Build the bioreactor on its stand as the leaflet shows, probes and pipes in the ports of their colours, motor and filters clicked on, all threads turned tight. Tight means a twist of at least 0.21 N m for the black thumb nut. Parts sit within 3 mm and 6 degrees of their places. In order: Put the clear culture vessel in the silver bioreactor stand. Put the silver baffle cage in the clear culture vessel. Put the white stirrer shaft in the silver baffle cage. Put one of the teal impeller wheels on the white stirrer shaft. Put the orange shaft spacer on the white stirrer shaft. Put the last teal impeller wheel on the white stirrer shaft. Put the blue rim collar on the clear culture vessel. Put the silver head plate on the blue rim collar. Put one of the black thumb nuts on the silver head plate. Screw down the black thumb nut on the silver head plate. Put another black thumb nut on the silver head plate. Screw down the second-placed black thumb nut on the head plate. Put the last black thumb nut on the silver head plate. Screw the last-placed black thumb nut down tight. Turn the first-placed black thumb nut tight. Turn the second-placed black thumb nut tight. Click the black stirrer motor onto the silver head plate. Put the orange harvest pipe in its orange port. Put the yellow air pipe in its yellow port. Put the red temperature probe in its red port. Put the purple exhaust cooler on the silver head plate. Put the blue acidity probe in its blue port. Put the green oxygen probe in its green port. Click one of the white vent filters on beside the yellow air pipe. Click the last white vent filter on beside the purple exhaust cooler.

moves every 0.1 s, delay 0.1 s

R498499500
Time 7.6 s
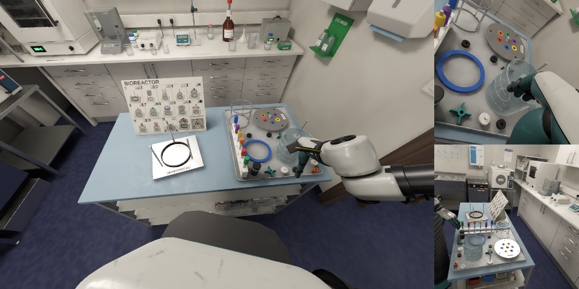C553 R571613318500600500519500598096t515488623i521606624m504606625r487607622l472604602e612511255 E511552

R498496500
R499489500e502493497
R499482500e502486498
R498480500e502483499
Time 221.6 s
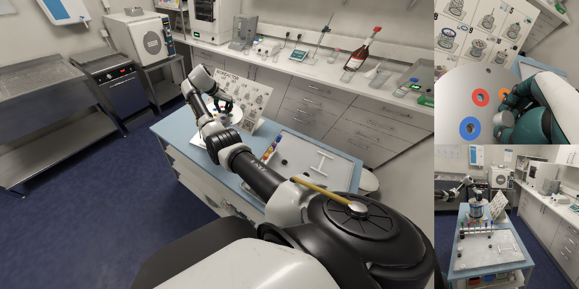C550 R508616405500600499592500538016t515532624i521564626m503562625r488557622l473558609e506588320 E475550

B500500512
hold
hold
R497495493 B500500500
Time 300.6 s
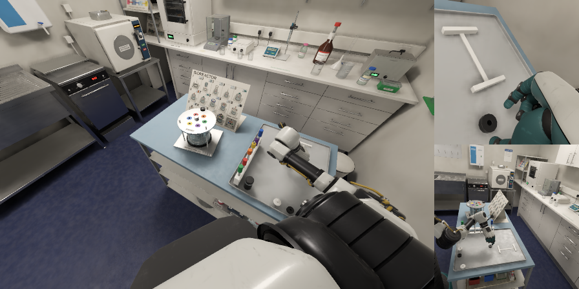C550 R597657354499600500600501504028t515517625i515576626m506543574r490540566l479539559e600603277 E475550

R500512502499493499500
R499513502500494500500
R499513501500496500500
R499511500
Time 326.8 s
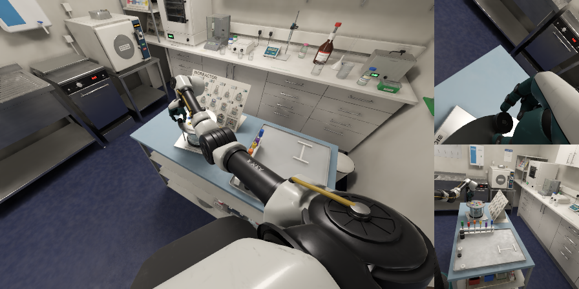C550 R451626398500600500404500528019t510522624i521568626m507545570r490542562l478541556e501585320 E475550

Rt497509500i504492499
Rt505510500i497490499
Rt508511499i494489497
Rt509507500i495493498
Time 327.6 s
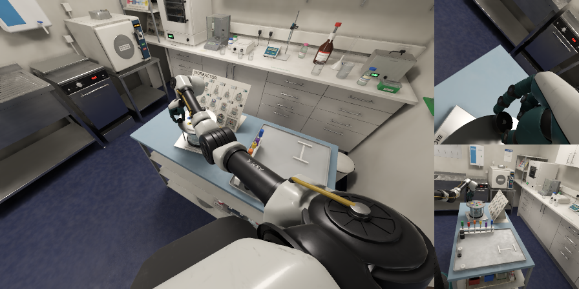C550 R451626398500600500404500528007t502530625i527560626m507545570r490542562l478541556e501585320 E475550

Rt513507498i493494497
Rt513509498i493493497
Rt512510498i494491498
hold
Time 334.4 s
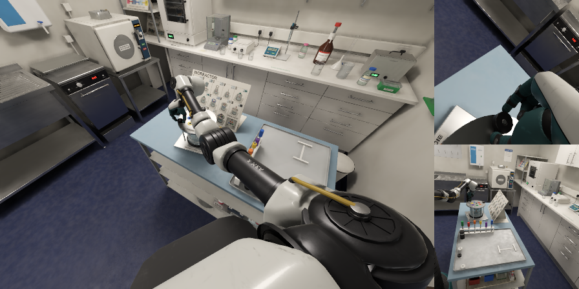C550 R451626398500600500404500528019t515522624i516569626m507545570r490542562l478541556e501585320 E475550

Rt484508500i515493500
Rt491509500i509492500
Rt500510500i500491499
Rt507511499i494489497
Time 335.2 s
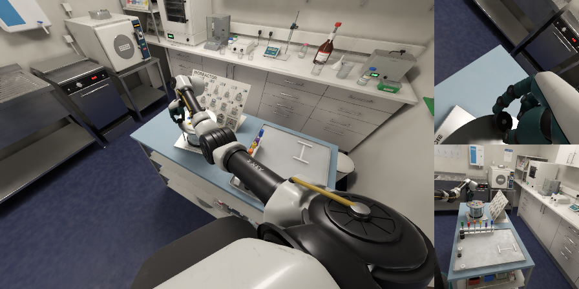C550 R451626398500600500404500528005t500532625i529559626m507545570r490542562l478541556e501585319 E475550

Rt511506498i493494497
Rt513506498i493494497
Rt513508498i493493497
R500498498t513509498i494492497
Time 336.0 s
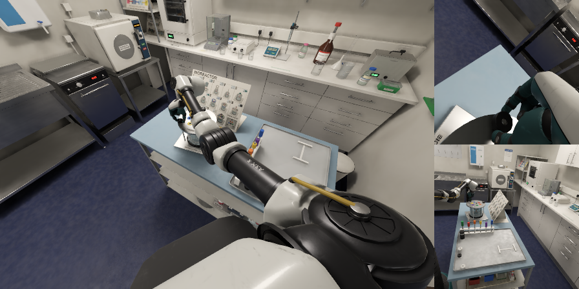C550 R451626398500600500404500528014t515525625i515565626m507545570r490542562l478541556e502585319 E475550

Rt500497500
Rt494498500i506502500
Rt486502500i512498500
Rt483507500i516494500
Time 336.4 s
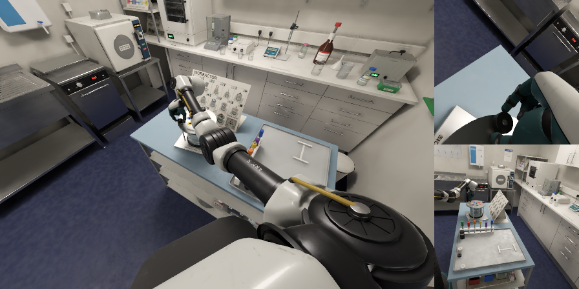C550 R451626398500600500404500528019t512522625i519569626m507545570r490542562l478541556e501585320 E475550

Rt488509499i511492499
Rt497509499i504491499
Rt504510499i496490498
Rt508511499i494489498
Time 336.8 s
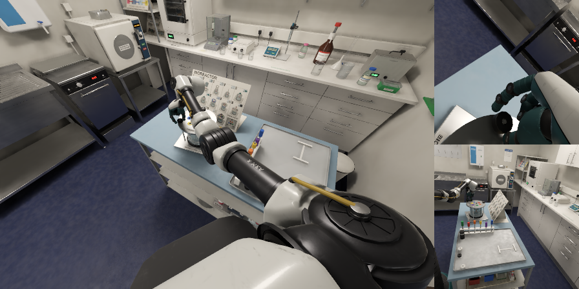C550 R451626398500600500404500528006t499531624i531559625m507545570r490542562l478541556e501585319 E475550

Rt509507500i495493498
Rt509506500i495494498
Rt510506500i494495498
Rt511506499i494495498
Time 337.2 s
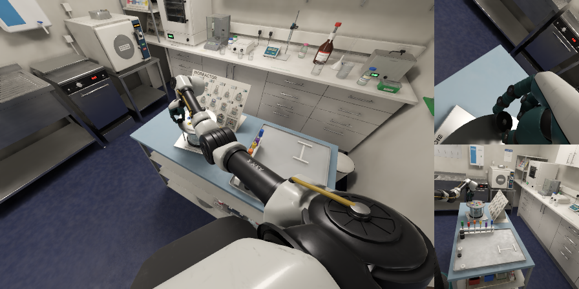C550 R451626398500600500404500528006t501531625i528558626m507545570r490542562l478541556e501585319 E475550

Rt512507498i493495497
Rt512508498i493494497
Rt512509497i493493497
Rt511510497i495492497
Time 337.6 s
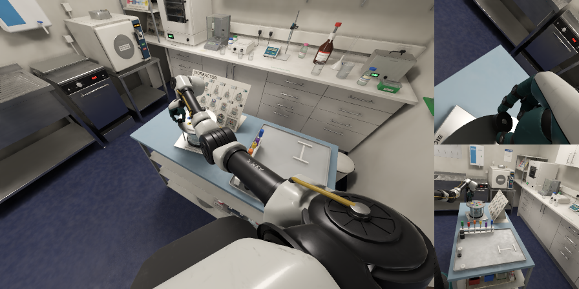C550 R451626398500600500404500528012t509527625i520563626m507545570r490542562l478541556e501585319 E475550

hold
Rt504500499i498501500
Rt503497500i499504501
Rt502496500i499505500
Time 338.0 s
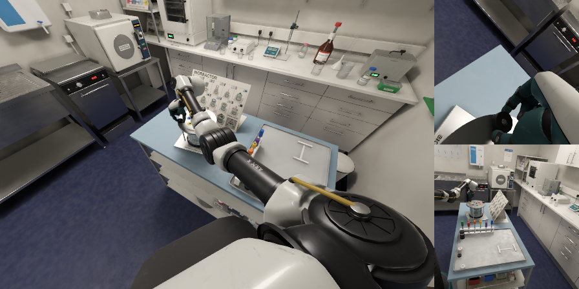C550 R451626398500600500404500528015t515525624i515565626m507545570r490542562l478541556e502585319 E475550

Rt497497500i503503500
Rt489500500i510500500
Rt483505500i515495500
Rt484508500i514492500
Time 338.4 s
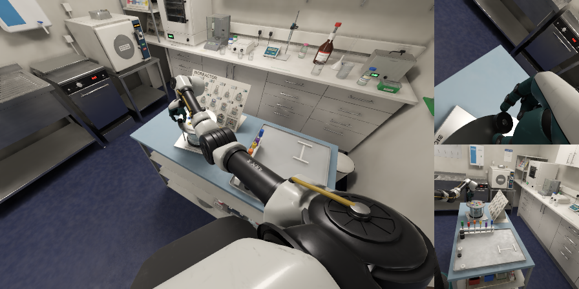C550 R451626398500600500404500528019t509523625i522568626m507545570r490542562l478541556e501585320 E475550

Rt493509500i507492499
Rt502510500i499491499
Rt508511499i494490498
Rt509507500i494492498
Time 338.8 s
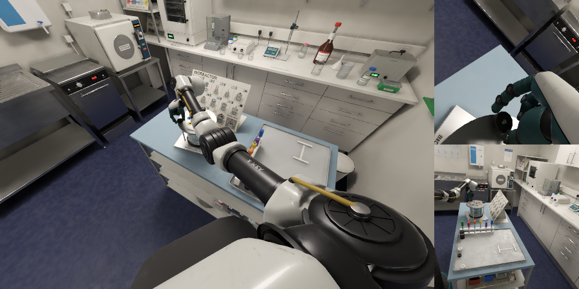C550 R451626398500600500404500528004t499532625i531558626m507545570r490542562l478541556e501585319 E475550

Rt509506500
Ri495494498
Rt510505499i494495498
Rt511506498i493495497
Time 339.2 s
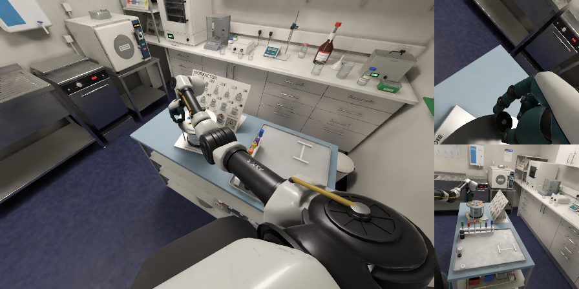C550 R451626398500600500404500528005t502531625i528559626m507545570r490542562l478541556e501585320 E475550

Rt512506498i493494497
Rt513508497i494493497
Rt512509497i494492497
Rt511510497
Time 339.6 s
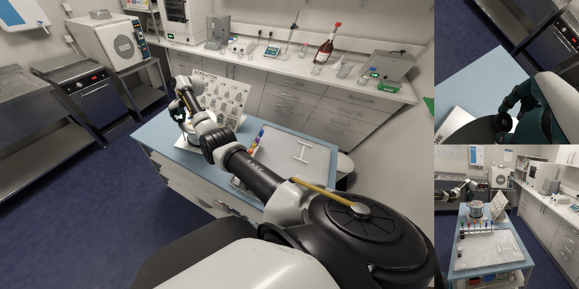C550 R451626398500600500404500528012t510526625i519563626m507545570r490542562l478541556e502585319 E475550

Rt506501500i497501500
Rt504498500i499503500
Rt502496500i499505500
Rt499497500i501503500
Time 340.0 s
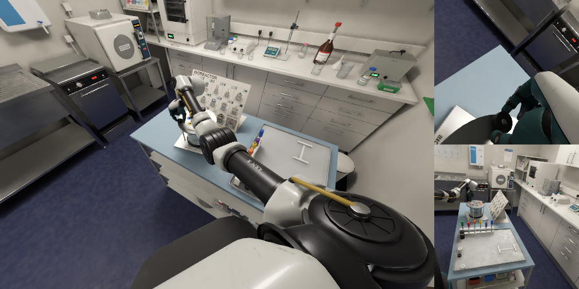C550 R451626398500600500404500528016t516525625i515567626m507545570r490542562l478541556e502585319 E475550

Rt492499500i507501500
Rt485503500i513496500
Rt483507500i515493500
Rt489509500i510492500
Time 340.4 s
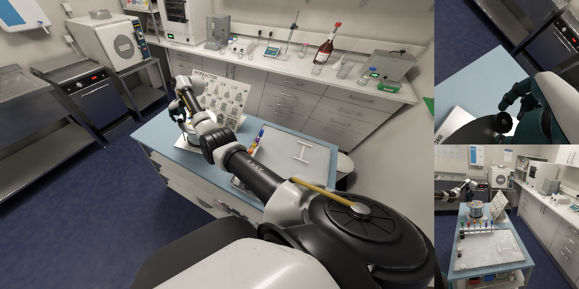C550 R451626398500600500404500528017t505524625i525567626m507545570r490542562l478541556e501585319 E475550

Rt498510500i502492499
Rt506511499i495490498
Rt509510499i494490497
Rt509506499i495493498
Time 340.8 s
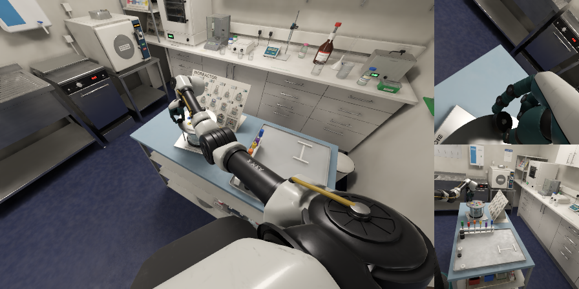C550 R451626398500600500404500528004t499533625i530558626m507545570r490542562l478541556e501585319 E475550

Rt509506500
Rt510505499i494494497
Rt511506499i493494498
Rt513506498i493494497
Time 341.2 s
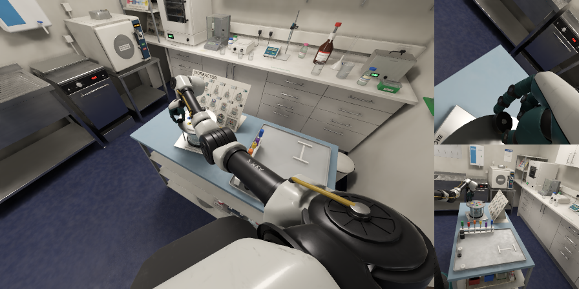C550 R451626398500600500404500528007t502530625i527560626m507545570r490542562l478541556e502585319 E475550

Rt513507498i493494497
Rt513509498i494492497
R500498498t512510497i495491497
hold
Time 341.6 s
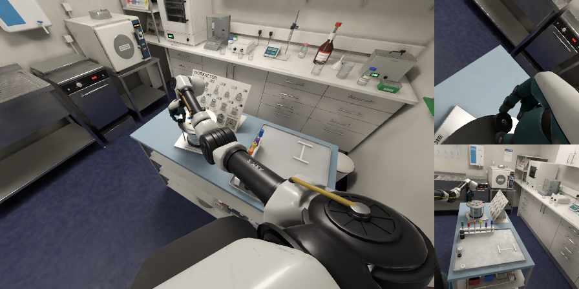C550 R451626398500600500404500528014t511526625i518564626m507545570r490542562l478541556e502585319 E475550

Rt505500500i498501500
Rt503497500i499504500
Rt501497500i499504500
Rt495498500i504502500
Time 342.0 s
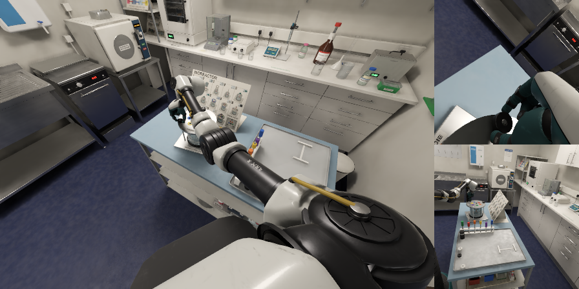C550 R451626398500600500404500528017t517524625i515567626m507545570r490542562l478541556e502585319 E475550

Rt487501500i511499500
Rt483506500i515494500
Rt486508500i513492500
Rt495509499i505492499
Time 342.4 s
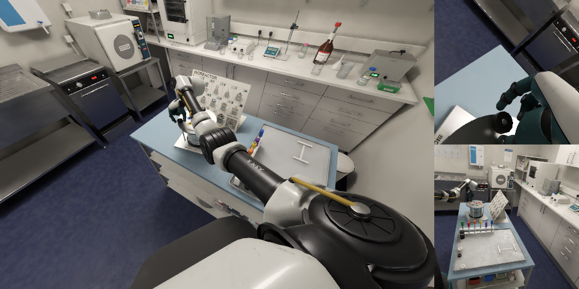C550 R451626398500600500404500528014t501526625i528565626m507545570r490542562l478541556e501585319 E475550

Rt504510499i498491498
Rt508511499i494489498
Rt510507500i495492498
Ri495493498
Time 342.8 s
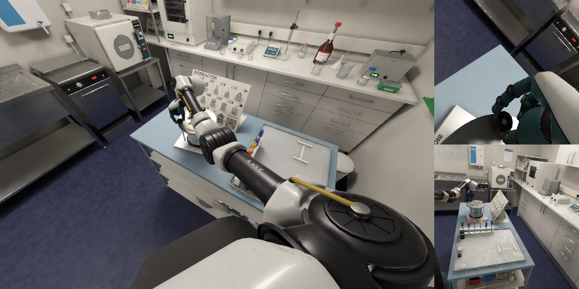C550 R451626398500600500404500528004t500532625i530558626m507545570r490542562l478541556e501585319 E475550

Rt510506499i494494497
Rt511506499i494494497
Rt512507498i493494497
Rt512508498i492494497
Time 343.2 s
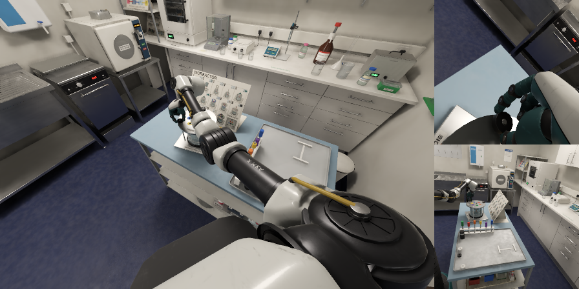C550 R451626398500600500404500528009t503529625i526561626m507545570r490542562l478541556e501585319 E475550

Rt512509497i492493497
Rt512511497i494491497
hold
Rt505501500i498500500
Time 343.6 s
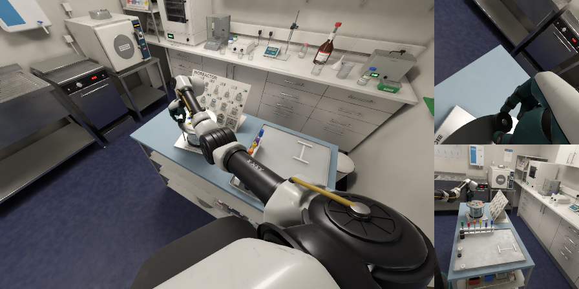C550 R451627398500600500404500528014t514526625i516564626m507545570r490542562l478541556e502585319 E475550

Rt502498500i499503500
Rt502496500i499504500
Rt498497500i502503500
Rt491500500i509501500
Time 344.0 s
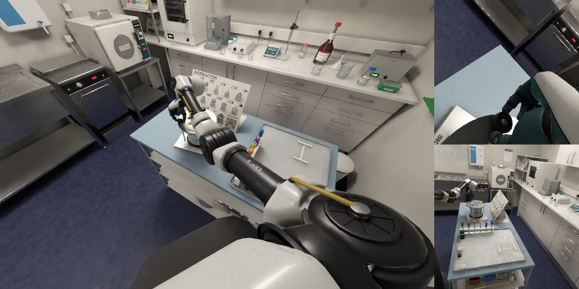C550 R451626398500600500404500528019t517523625i515568626m507545570r490542562l478541556e501585319 E475550

Rt484505500i514496500
Rt484508500i515492500
Rt491509499i508492499
Rt500509499i500491499
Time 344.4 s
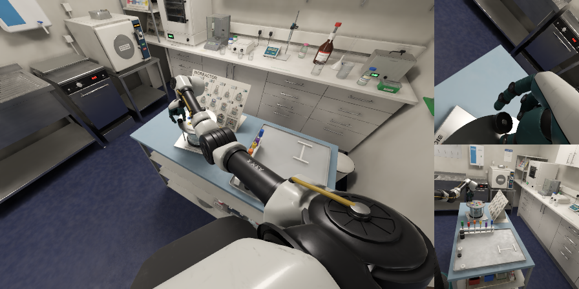C550 R451626398500600500404500528012t499527625i531563626m507545570r490542562l478541556e501585319 E475550

Rt507510499i495490498
Rt509510499i494490498
Rt509506500i495494498
Ri495494498
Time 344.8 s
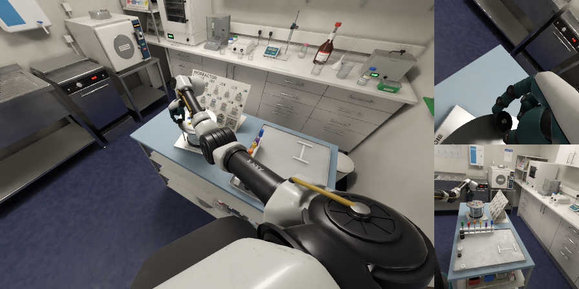C550 R451626398500600500404500528003t500533624i529557626m507545570r490542562l478541556e501585319 E475550

Rt510505499i494495497
Rt511506498i493495497
Rt512507498i493495497
Rt512508498i493494498
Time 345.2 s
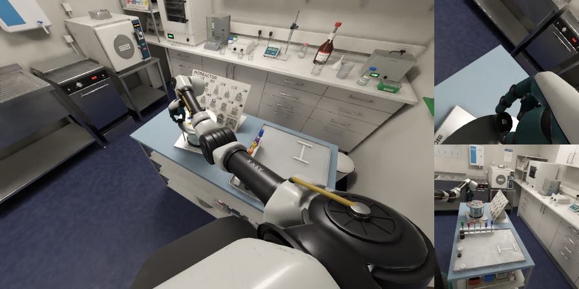C550 R451626398500600500404500528009t505528624i524561626m507545570r490542562l478541556e501585319 E475550

Rt511509498i494492498
Rt510510498
Rt508511497
Rt504499500i499502500
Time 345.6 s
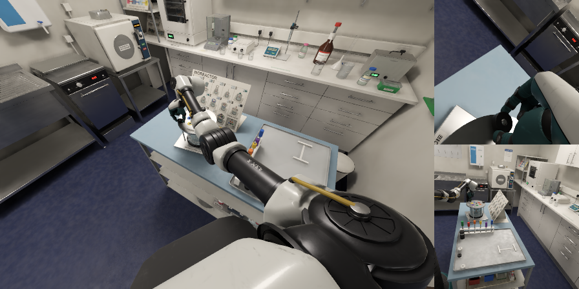C550 R451626398500600500404500528013t514526625i516564626m507545570r490542562l478541556e501585319 E475550

Rt503496500i499505500
Rt501496500
Rt494498500i506502500
Rt486502500i512498500
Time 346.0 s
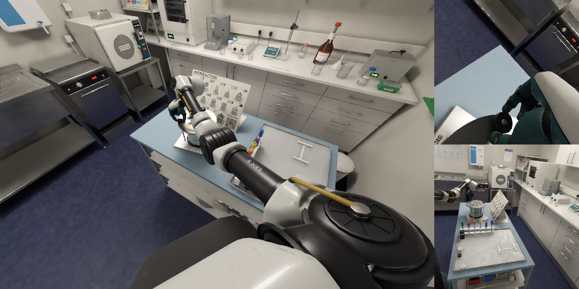C550 R451626398500600500404500528019t516523625i515569626m507545570r490542562l478541556e501585319 E475550

R500499499t483507499i516494499
Rt488509499i511492499
Rt496509500i503491499
Rt504510500i496490499
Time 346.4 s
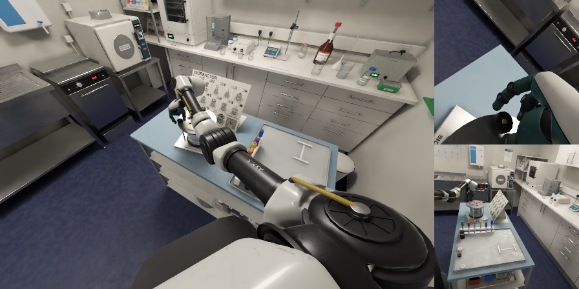C550 R451627398500600500404500528009t498530624i532562626m507545570r490542562l478541556e502585319 E475550

Rt508510499i494490498
Rt509506499i495493498
Rt509505500i495494498
Rt510505500i495494498
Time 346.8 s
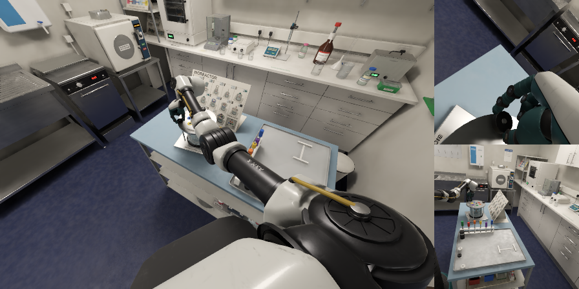C550 R451627398500600500404500528004t500532624i529558626m507545570r490542562l478541556e501585319 E475550

Rt511506499i494495497
Rt512506498i493495497
Rt513507498i493494497
Rt512508498i493493498
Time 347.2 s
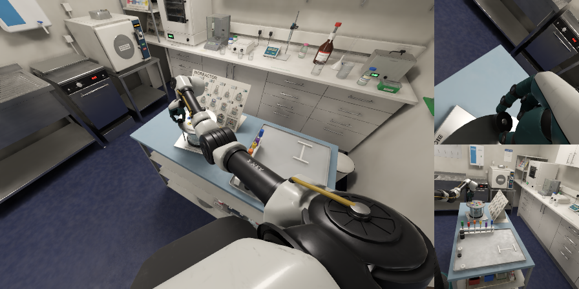C550 R451627398500600500404500528010t506528625i523562626m507545570r490542562l478541556e502585319 E475550

Rt512510498
Rt510511497i497491497
Rt505500500i498501500
Rt503497500i498503500
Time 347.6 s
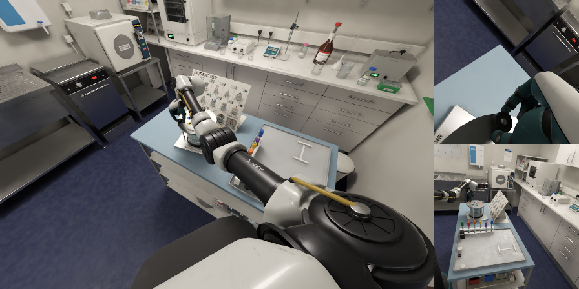C550 R451627398500600500404500528014t515526625i515565626m507545570r490542562l478541556e502585319 E475550

Rt502496500i499504500
Rt497497499i503503499
Rt489500499i510500499
Rt483505500i515495500
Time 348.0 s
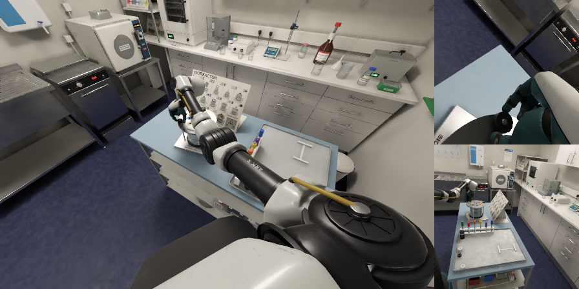C550 R451627398500600500404500528019t515522625i517569626m507545570r490542562l478541556e502585320 E475550

Rt484508500i514492500
Rt493509500i507492500
Rt502510500i499491499
Rt508511499i494490498
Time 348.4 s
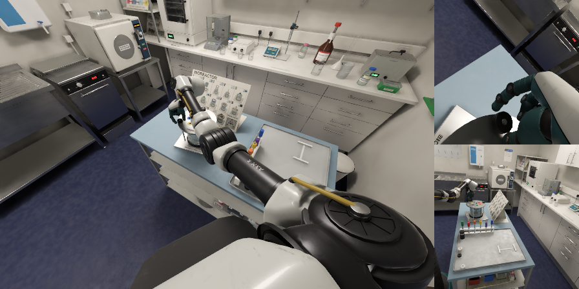C550 R451627398500600500404500528007t498531625i532560626m507545570r490542562l478541556e501585319 E475550

Rt509507500i494492498
Rt509506500
Rt509506500i495493498
Rt510506499i494494498
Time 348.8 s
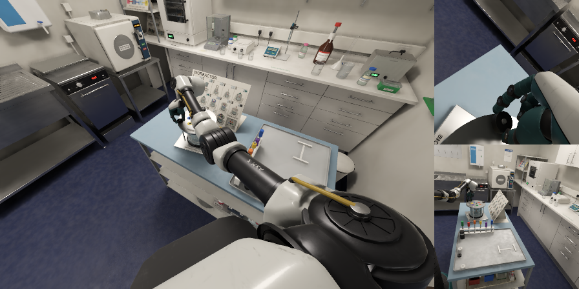C550 R451627398500600500404500528005t501532625i529559626m507545570r490542562l478541556e501585320 E475550

Rt512506498i493494497
Rt513507498i493494497
Rt513508498i493493497
Rt512510497i493492497
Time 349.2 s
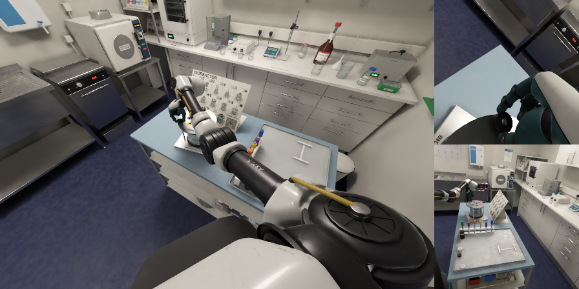C550 R451627398500600500404500528012t507527625i522563626m507545570r490542562l478541556e502585319 E475550

Rt511511497
Rt506501500i497500500
Rt504499500i499502500
Rt502497500i499504500
